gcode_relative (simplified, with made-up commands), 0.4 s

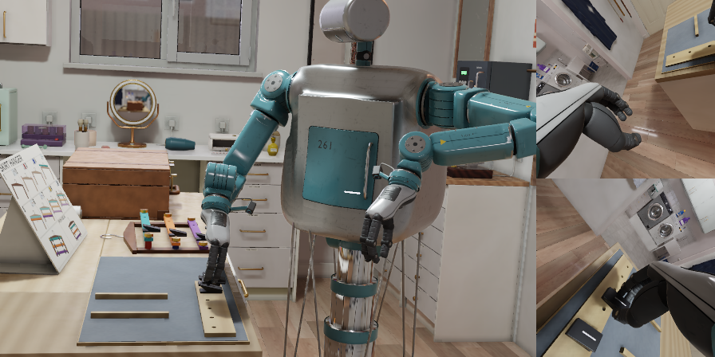R 515 -73 74, 14 -13 -98, 72 70 1, 19, tips 15 29 124, 24 63 125, 6 64 125. L 420 273 172, 0 1 -100, -100 0 0, 34, tips 15 -22 124, 23 -72 125, 7 -72 125. Base. Camera 1704 910 530, -81 -57 -15, -58 81 5

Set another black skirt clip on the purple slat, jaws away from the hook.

T1 G91 G1 X-0.3 Y-0.8 Z8.2 A0.0 B0.0 C0.0 S4.3
T2 G91 G1 X0.0 Y0.0 Z0.0 A0.0 B0.0 C0.0 S34.1
